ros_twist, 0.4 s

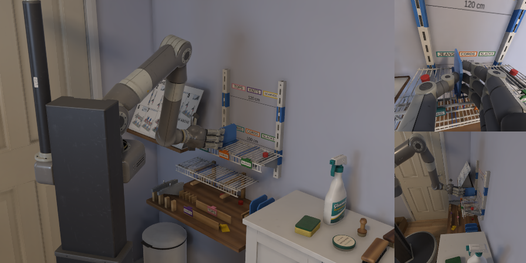R 667 -247 358, 73 -65 -20, -66 -75 1, 0, tips 0 -13 176, 30 10 178, 0 10 178, -30 11 178. Base. Camera -1366 -697 1131, 91 25 -34, 26 -97 0

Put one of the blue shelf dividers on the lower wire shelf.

twist: {linear: {x: 0.000, y: 0.000, z: -0.001}, angular: {x: 0.00, y: 0.00, z: 0.00}}
gripper: {position: 0.003}
thumb: {thumb_x: 0.000, thumb_y: -0.074, thumb_z: 0.036}
index: {index_x: 0.000, index_y: 0.040, index_z: 0.016}
middle: {middle_x: 0.000, middle_y: 0.047, middle_z: 0.019}
ring: {ring_x: 0.000, ring_y: 0.042, ring_z: 0.016}
cmd_vel: {linear: {x: 0.000, y: 0.000}, angular: {z: 0.000}}
